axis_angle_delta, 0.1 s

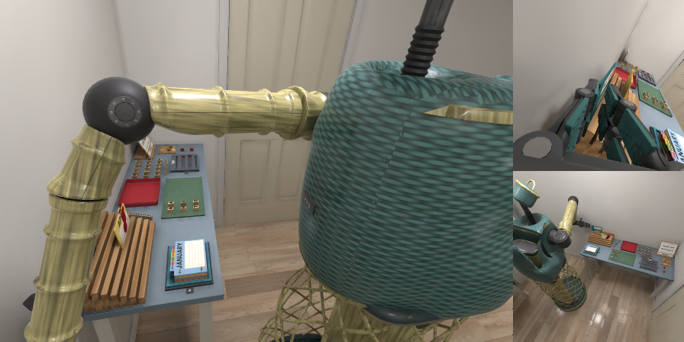R 771 -100 971, 23 -95 -20, -96 -26 11, 12. Base. Camera 441 429 1596, -23 -84 -50, -97 21 8

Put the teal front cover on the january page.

position: 0.3 -1.3 -0.4
base: 0.0 0.0 0.0
